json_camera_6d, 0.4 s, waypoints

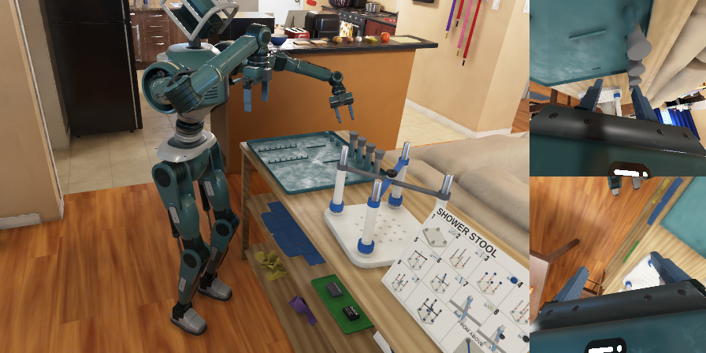R -27 -239 1337, -4 88 48, 43 -42 80, 110. L 394 -280 2009, 21 97 -15, 97 -23 -8, 52. Base. Camera 909, 4 -88 -48
{"right": {"position": [-0.027, -0.239, 1.337], "rotation": [-0.901, -0.237, 0.364, 0.433, -0.417, 0.799], "gripper": 0.110}, "left": {"position": [0.394, -0.280, 2.009], "rotation": [0.107, 0.128, 0.986, 0.971, -0.227, -0.076], "gripper": 0.052}, "base": [0.000, 0.000, 0.000]}

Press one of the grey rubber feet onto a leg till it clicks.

{"right": {"position": [-0.027, -0.239, 1.337], "rotation": [-0.901, -0.237, 0.364, 0.433, -0.417, 0.799], "gripper": 0.110}, "left": {"position": [0.405, -0.277, 2.045], "rotation": [-0.226, 0.226, 0.947, 0.908, -0.304, 0.289], "gripper": 0.052}, "base": [0.000, 0.000, 0.000]}
